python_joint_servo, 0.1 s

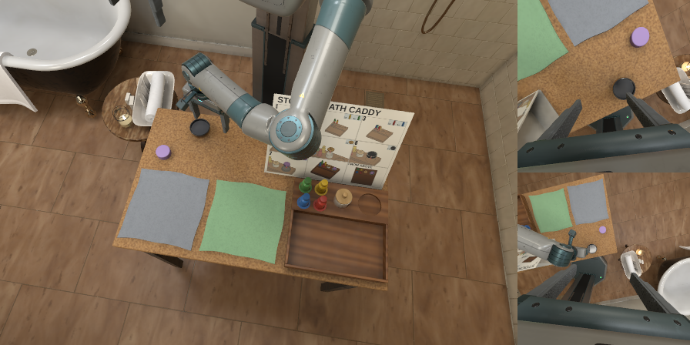R joints 114 44 -84 135 -62 93 -87, 390 -178 1301, 0 0 -100, 0 -100 0, 128. L joints 70 13 -105 117 64 -83 109, 390 -21 918, -1 1 -100, 1 -100 -1, 106. Torso joints 871. Base. Camera 824 390 1858, -34 -17 -92, -49 87 2
right.servo_j([1.996, 0.762, -1.470, 2.347, -1.076, 1.631, -1.525])
right.gripper.move(0.128)
left.servo_j([1.224, 0.218, -1.828, 2.045, 1.120, -1.456, 1.906])
left.gripper.move(0.106)
torso.move(0.871)
base.move(0.000, 0.000, 0.000)

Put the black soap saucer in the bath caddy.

right.servo_j([1.997, 0.762, -1.469, 2.346, -1.074, 1.631, -1.525])
left.servo_j([1.150, 0.087, -1.857, 1.866, 1.066, -1.412, 1.888])
